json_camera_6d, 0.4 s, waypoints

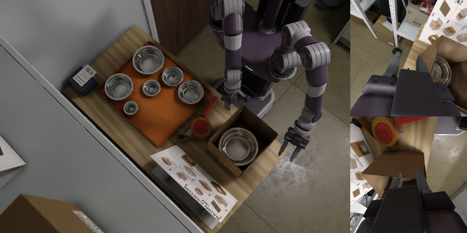R 260 -58 1645, 9 52 85, 58 -72 38, 38. L 490 173 1543, -33 84 44, -87 -45 19, 45. Base. Camera 2649, -7 -30 -95
{"right": {"position": [0.260, -0.058, 1.645], "rotation": [-0.812, -0.458, 0.362, 0.578, -0.722, 0.380], "gripper": 0.038}, "left": {"position": [0.490, 0.173, 1.543], "rotation": [-0.357, 0.320, -0.877, -0.873, -0.447, 0.192], "gripper": 0.045}, "base": [0.000, 0.000, 0.000]}

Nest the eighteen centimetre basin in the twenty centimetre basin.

{"right": {"position": [0.159, -0.150, 1.715], "rotation": [-0.688, -0.592, 0.420, 0.726, -0.551, 0.411], "gripper": 0.038}, "left": {"position": [0.491, 0.172, 1.543], "rotation": [-0.357, 0.320, -0.878, -0.874, -0.446, 0.193], "gripper": 0.045}, "base": [0.000, 0.000, 0.000]}
